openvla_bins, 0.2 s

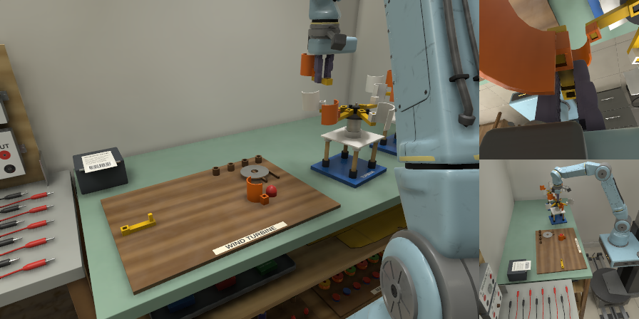R 190 -194 737, 2 91 41, 95 -14 27, 13. Base. Camera 417, -3 -91 -42

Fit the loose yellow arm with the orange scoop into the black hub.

155 101 148 128 139 133 25 128 128 128
